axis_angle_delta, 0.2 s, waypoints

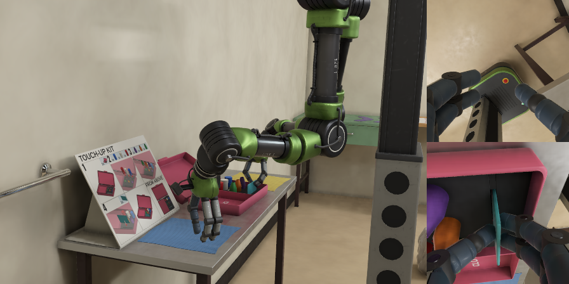R 415 -407 907, -5 46 -89, -100 0 5, 0, tips 0 -9 145, 12 8 147, -12 7 146. L 303 458 1001, 0 0 -100, 76 -65 0, 35, tips 0 27 146, 12 -26 147, -12 -26 147. Base. Camera -112 1548 1418, 33 -93 -17, -94 -34 2

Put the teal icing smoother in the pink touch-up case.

right position: 0.0 0.1 -0.1; rotation: -0.93 0.34 0.14 0.1; gripper: 0.4; thumb: 0.0 -0.3 0.0; index: 0.0 0.2 0.0; middle: 0.0 0.3 0.0
left position: 0.0 0.0 0.0; gripper: 3.6; thumb: 0.0 -0.1 0.0; index: 0.0 0.0 0.0; middle: 0.0 0.0 0.0
base: 0.0 0.0 0.0
